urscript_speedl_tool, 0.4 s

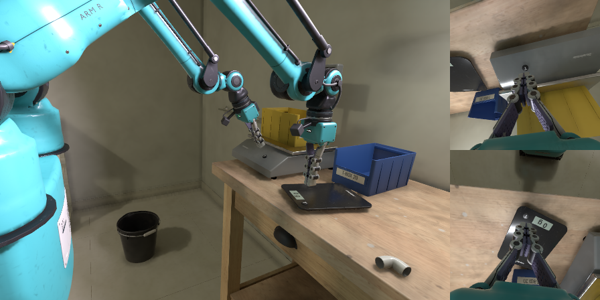R 243 255 643, 0 100 0, -36 0 93, 0. L 139 225 919, 46 86 22, -43 0 90, 0. Camera 347, 1 27 96, 100 -3 0

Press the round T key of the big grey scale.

speedl(in_tool([-0.001, 0.000, 0.001, 0.00, 0.00, 0.00]), a=5) # right
rq_move(255) # right
speedl(in_tool([0.007, 0.002, 0.087, 0.01, 0.00, 0.02]), a=5) # left
rq_move(255) # left
